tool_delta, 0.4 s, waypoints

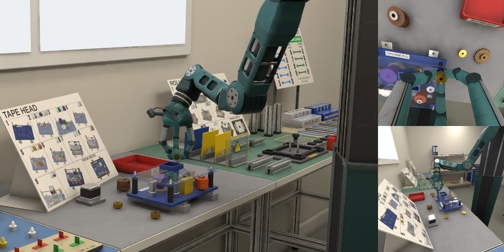R -26 444 1867, 0 100 0, 82 0 58, 20, tips 0 -18 152, 16 9 152, -16 9 152. Base. Camera 1401, 0 19 98, 100 -3 0

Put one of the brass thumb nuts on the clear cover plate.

R500500509500500500485t500508497i492494496m510491495
